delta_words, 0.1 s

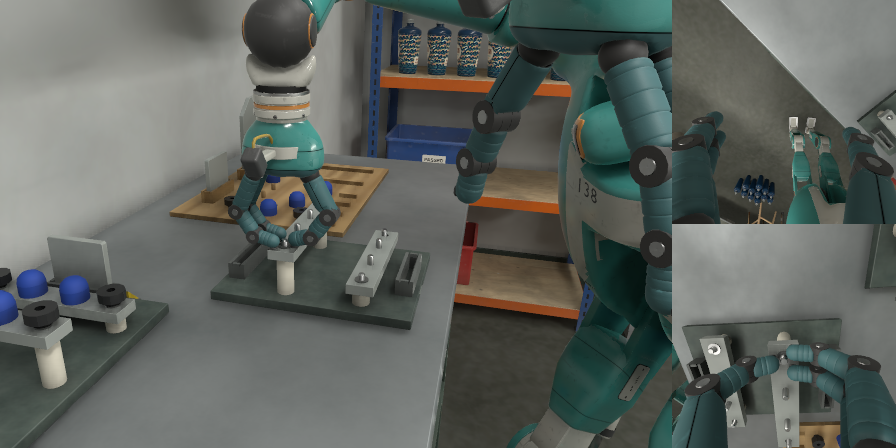R -55 257 587, 0 100 0, -97 0 26, 7, tips 0 -13 130, 12 11 131, -12 10 131. L 121 104 280, 0 100 0, -42 0 91, 126, tips 0 75 145, 12 -74 147, -12 -74 147. Base. Camera 1180, 1 36 93, 100 -2 0

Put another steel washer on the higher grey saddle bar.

R up 18 away 7 tipaway 0 open 10t500494500i500507500m500507500 L right 0 B500500500
